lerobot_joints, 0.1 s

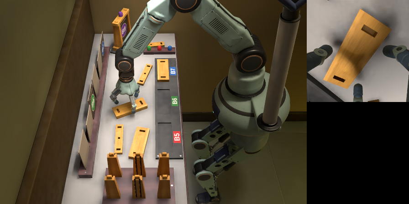R joints -3 31 109 -1 32 69, 450 23 36, 0 0 -100, 42 -91 0, 91, tips 0 -54 147, 46 27 146, -46 27 146. Torso joints 269. Base. Camera 336 952 1095, 0 -66 -75, -100 0 -1
{"j1.pos": -2.8, "j2.pos": 30.7, "j3.pos": 109.4, "j4.pos": -1.0, "j5.pos": 31.8, "j6.pos": 68.8, "grip.pos": 64, "thumb_x.pos": 0.0, "thumb_y.pos": -54.3, "thumb_z.pos": 146.7, "index_x.pos": 46.1, "index_y.pos": 27.0, "index_z.pos": 146.4, "middle_x.pos": -46.2, "middle_y.pos": 27.2, "middle_z.pos": 146.2, "t1.pos": 269.1, "forward.pos": 0.0, "left.pos": 0.0, "turn_left.pos": 0.0}

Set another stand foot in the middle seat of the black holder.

{"j1.pos": -2.8, "j2.pos": 32.1, "j3.pos": 109.5, "j4.pos": -1.0, "j5.pos": 30.2, "j6.pos": 68.8, "grip.pos": 65, "thumb_x.pos": 0.0, "thumb_y.pos": -54.7, "thumb_z.pos": 146.0, "index_x.pos": 46.3, "index_y.pos": 27.2, "index_z.pos": 146.4, "middle_x.pos": -47.0, "middle_y.pos": 27.6, "middle_z.pos": 146.0, "t1.pos": 269.1, "forward.pos": -0.2, "left.pos": 0.0, "turn_left.pos": 0.0}
